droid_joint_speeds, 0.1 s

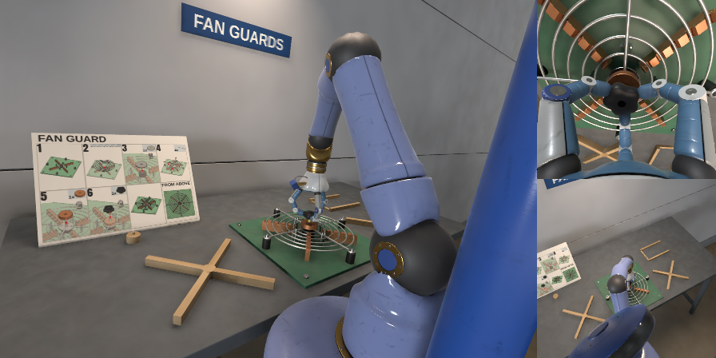R joints 7 30 -28 100 17 55 -17, 465 -217 74, -2 1 -100, 91 -42 -3, 38, tips 0 -31 132, 21 13 131, -24 11 132. Torso joints 515. Base. Camera -96 388 395, 77 -59 -25, -58 -81 10

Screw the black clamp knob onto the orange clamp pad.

[-0.28, 0.11, -0.43, -0.01, 0.32, 0.06, 1.82, 0.84, 0.000, 0.000, 0.000, 0.003, -0.010, 0.008, 0.011, 0.001, 0.001, 0.000, 0.000, 0.000, 0.00]
